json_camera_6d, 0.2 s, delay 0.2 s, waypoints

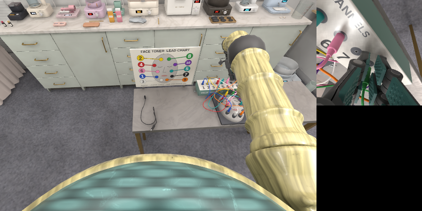R 531 -195 1040, 38 82 44, 72 -56 42, 11. Base. Camera 810, 0 -60 -80
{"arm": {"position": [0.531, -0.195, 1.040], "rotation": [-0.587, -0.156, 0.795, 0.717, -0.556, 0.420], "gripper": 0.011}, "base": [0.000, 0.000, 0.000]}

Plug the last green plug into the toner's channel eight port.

{"arm": {"position": [0.530, -0.191, 1.046], "rotation": [-0.597, -0.169, 0.784, 0.714, -0.558, 0.423], "gripper": 0.006}, "base": [0.000, 0.000, 0.001]}
